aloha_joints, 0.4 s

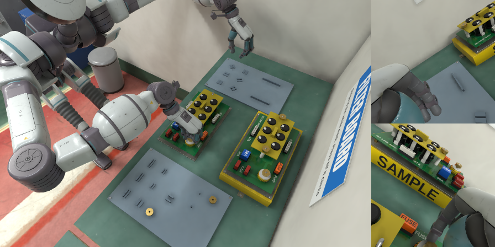R joints 126 34 -89 112 52 -84 81, 765 -2 867, 4 0 -100, 100 -1 4, 8, tips 16 38 154, 28 76 155, 9 56 87. L joints 148 81 -99 108 79 -67 30, 726 486 975, 1 -1 -100, -100 0 -1, 29, tips 22 -33 153, 34 -82 155, 9 -83 154. Torso joints 270. Base. Camera 1031 -477 1721, -31 50 -81, 84 54 2
[2.578, 1.411, -1.725, 1.886, 1.383, -1.168, 0.522, 0.24, 0.022, -0.033, 0.153, 0.034, -0.082, 0.155, 0.009, -0.083, 0.154, 2.206, 0.591, -1.549, 1.963, 0.903, -1.465, 1.408, 0.07, 0.016, 0.038, 0.154, 0.028, 0.076, 0.155, 0.009, 0.056, 0.087, 0.270, 0.000, 0.000, 0.000]

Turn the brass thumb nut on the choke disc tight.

[2.578, 1.410, -1.725, 1.886, 1.383, -1.168, 0.523, 0.25, 0.022, -0.033, 0.153, 0.034, -0.082, 0.155, 0.009, -0.082, 0.154, 2.206, 0.590, -1.549, 1.963, 0.903, -1.465, 1.409, 0.10, 0.021, 0.034, 0.153, 0.023, 0.081, 0.155, 0.009, 0.056, 0.087, 0.270, 0.000, 0.000, 0.000]
